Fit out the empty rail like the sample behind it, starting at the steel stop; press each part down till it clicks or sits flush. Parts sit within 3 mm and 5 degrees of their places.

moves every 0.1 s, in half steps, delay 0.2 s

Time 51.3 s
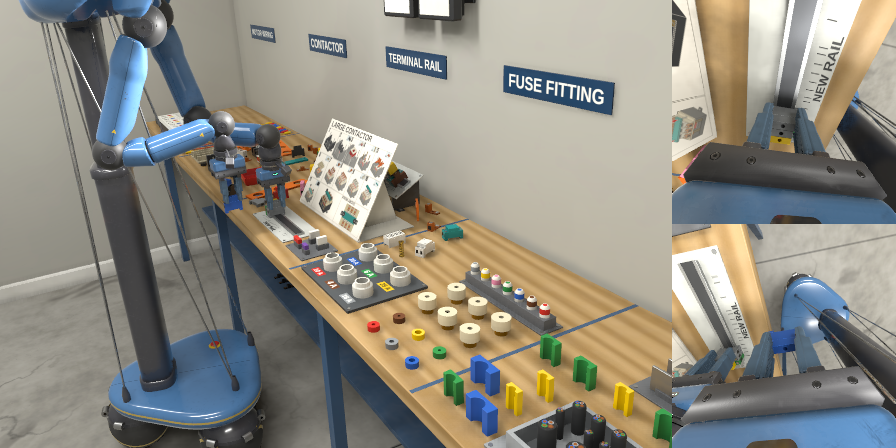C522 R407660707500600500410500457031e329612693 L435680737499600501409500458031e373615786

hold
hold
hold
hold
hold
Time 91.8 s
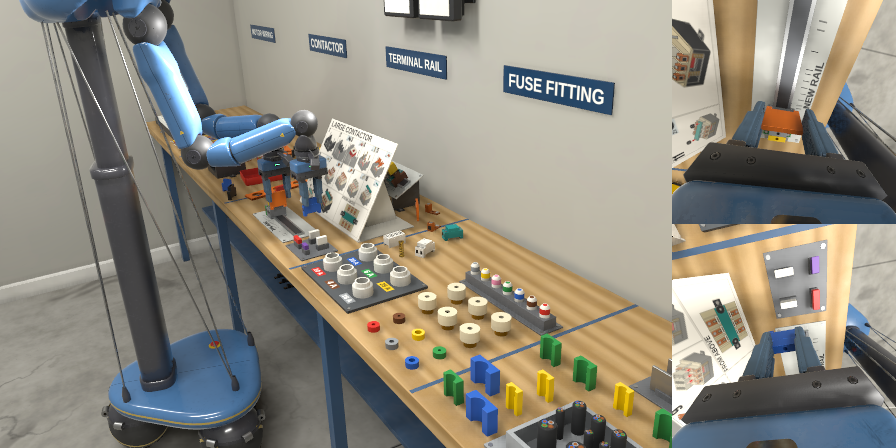C522 R467660688500600500410500457031e389618697 L438670730500600499409500458053e377613782

hold
L498516504500502500500
L497530506
L497534508
L497530506
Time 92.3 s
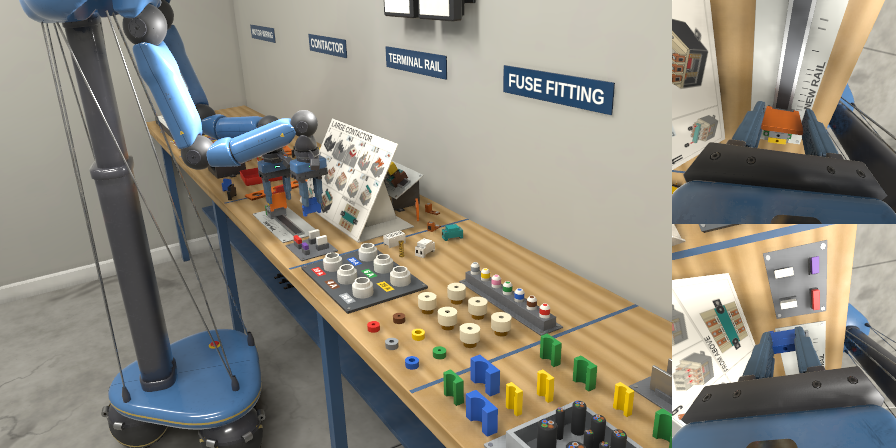C522 R467660688500600500410500457031e389618697 L438674731500600500409500459053e377613782

L498526502
L498520500
L500516500
L500518500
L500524498
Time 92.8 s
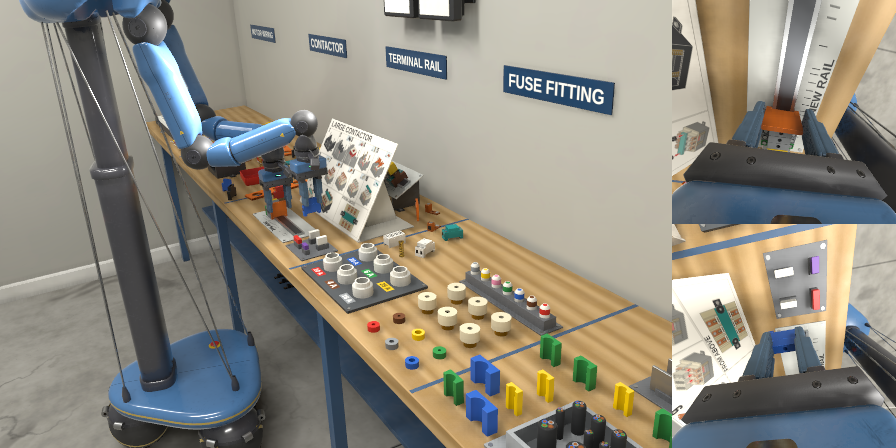C522 R467660688500600500410500457031e389618697 L438679732500600500409500459053e377613782

L500528498
L500516498
L500504498
L500502498
hold
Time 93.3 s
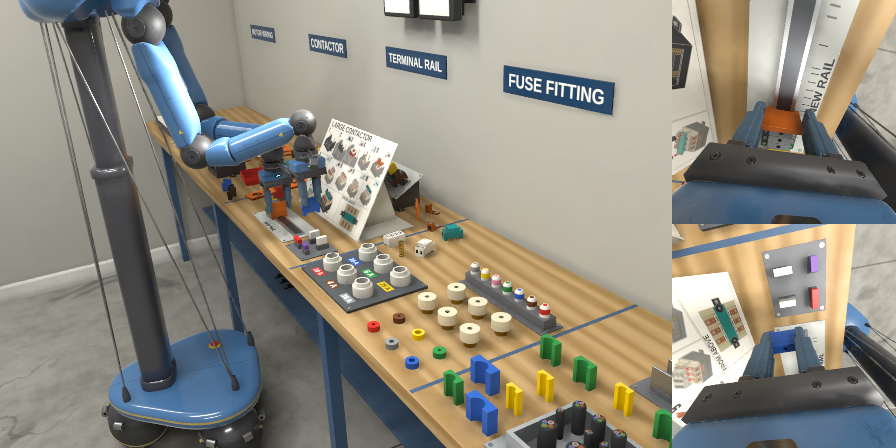C522 R467661688500600500410500457031e389618697 L438680732500600500409500459053e377613783

hold
hold
L500500500500500500500
hold
hold
